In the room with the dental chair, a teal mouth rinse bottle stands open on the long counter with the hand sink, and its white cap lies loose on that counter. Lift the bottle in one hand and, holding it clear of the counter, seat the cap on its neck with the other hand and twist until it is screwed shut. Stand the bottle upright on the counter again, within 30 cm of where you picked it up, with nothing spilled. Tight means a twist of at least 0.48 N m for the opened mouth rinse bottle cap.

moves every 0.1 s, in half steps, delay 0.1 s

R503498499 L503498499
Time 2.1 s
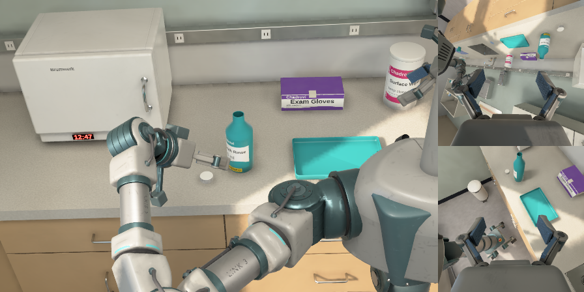C538 R595688528433567530544504590096e691702524 L480687474553567553420518557096e467679372

R499500502 L502504505498498499500
R493504506501498503500 L501514515494494498500
R483514515502496507500 L497532535491486496500
R471526525503494510500 L496550556485478494500
R461536534504492512500 L495560569481472493500
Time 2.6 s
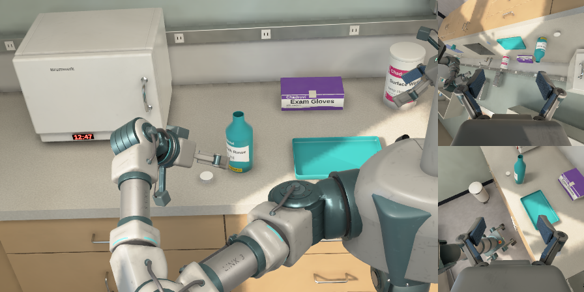C538 R591692532429564529541504591096e689707524 L480694481550569552416525547096e463675376

R456540541504490517500 L494562573481470493500
R456544541504492517500 L494562573481468493500
R455548538504492517500 L495560573481466493500
R455548538506494517500 L494558571482466495500
R455550538506494517500 L494558571484466496500e455494579
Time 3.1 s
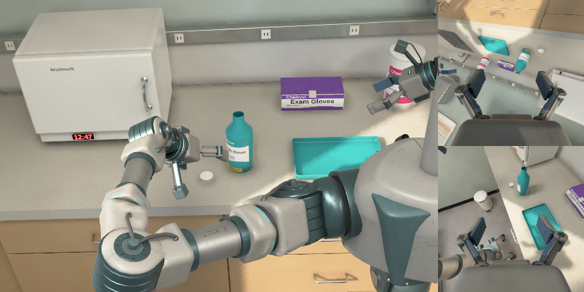C538 R578705544419553525532506594096e684724521 L478712502539576551408537515096e452665394

R456550537506494517500 L497556569485466494500
R455550534504496517500 L497556569485466494500
R455552532504498517500 L496556567485466494500
R455552534506498517500 L496554567484466496500
R455552534507498516500 L496552565486466497500
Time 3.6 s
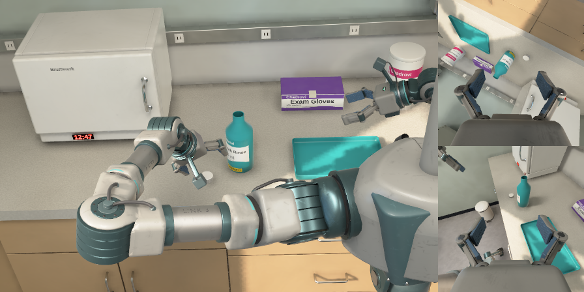C538 R565720554411539523527506596096e677739517 L476729521528583549411541481096e440675418

R454550531505498515500 L496552565486464497500
R452550531505500515500 L496552565486464497500
R452550531507502516500 L496554565488464498500e504628589
R452548531507502516500 L496552565487464499500
R452548531505502515500 L499552564487464499500
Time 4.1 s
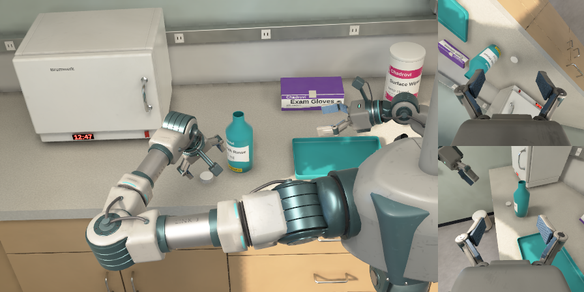C538 R551734564406525524525504597096e666749513 L475745540516588544424540448096e439707441

R449548532506502513500 L500552562487462499500
R447546531506502513500 L500554562489462502500
R446544529506504513500 L498554561489464502500
R446544529506504511500 L499552559489464502500
R446540529506504511500 L499552559490464503500
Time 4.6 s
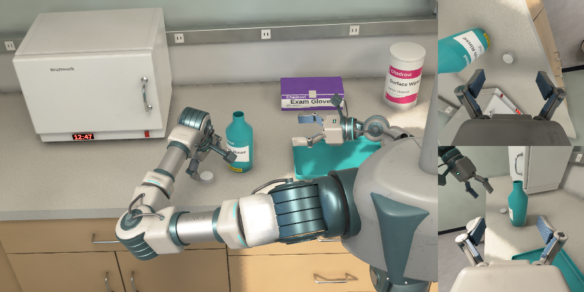C538 R536748573404513526527502596096e651755513 L474761557502593536446532422096e448724462

R449534527505504510500 L499552559490464503500
R457528522503504508500 L500548551492466503500
R468520518504504506500 L501540541494472504500
R477512510503504503500 L501528530497480503500
R487506506503504503500 L501514520499486504500
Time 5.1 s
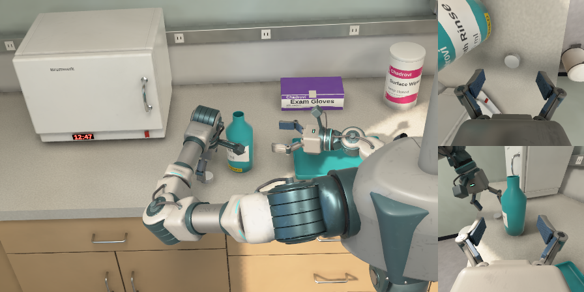C538 R525757579404506529529500596096e637758511 L474774570492596528469525408096e459731477

R495502502 L501504509499492502500
hold
L503496499
hold
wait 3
R503492497 L503492497
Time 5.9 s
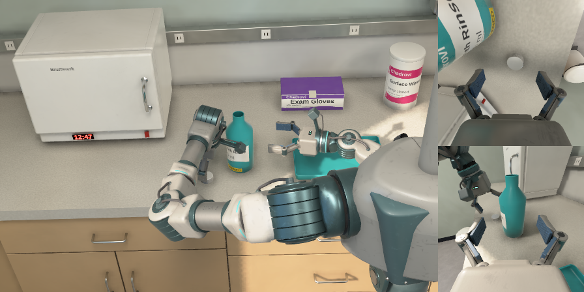C538 R524757580405505530530500595096e635758510 L474775572490596528472524407096e460731479

hold
R505494498
hold
hold
R491500501 L501498498496500499470
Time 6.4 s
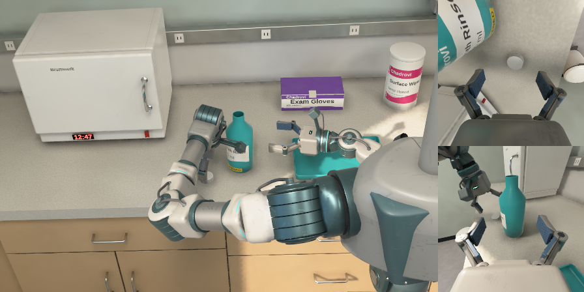C538 R524757580405505530530500595096e636758511 L474774571490596528472524407096e460731479

R478504507 L500500500491500496500
R459510517 L497506503485498494500
R443514521 L495510502479498492500
R436512521 L495512502475500493500
R437508519499500497500 L497514501478500491500
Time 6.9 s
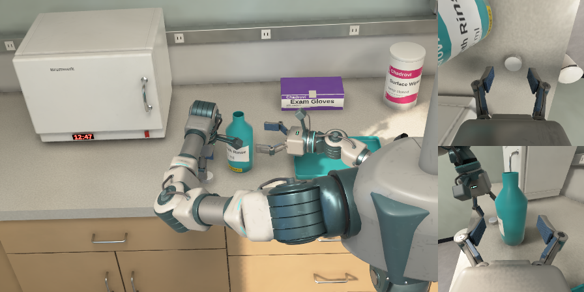C538 R511761584405504530530500596096e619755511 L472777572496599512474510404066e464729486

R445502515 L500518500481500493500
R453498512 L501522498484500496500
R465498508 L503524499490500498500
R474496505 L503524499498500499500
R484496502 L503518497
